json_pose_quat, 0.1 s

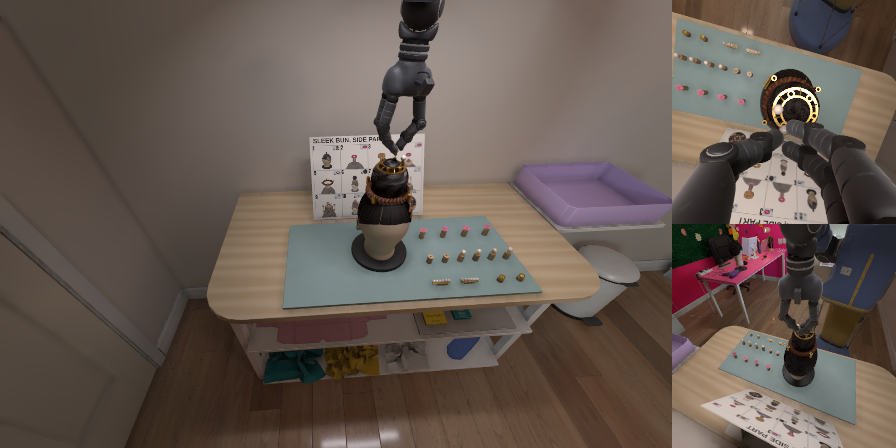R 789 -8 373, -6 4 -100, -43 90 6, 0, tips 0 -12 176, 15 12 178, -15 8 178. Base. Camera 139 14 658, 73 15 -66, 20 -98 0
{"arm": {"position": [0.789, -0.008, 0.373], "rotation": [0.027, 0.221, -0.975, -0.025], "gripper": 0.000, "thumb": [0.000, -0.012, 0.176], "index": [0.015, 0.012, 0.178], "middle": [-0.015, 0.008, 0.178]}, "base": [0.000, 0.000, 0.000]}

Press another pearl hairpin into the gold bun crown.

{"arm": {"position": [0.788, -0.008, 0.368], "rotation": [0.026, 0.221, -0.975, -0.025], "thumb": [0.000, -0.009, 0.174], "index": [0.015, 0.006, 0.176], "middle": [-0.015, 0.006, 0.176]}}
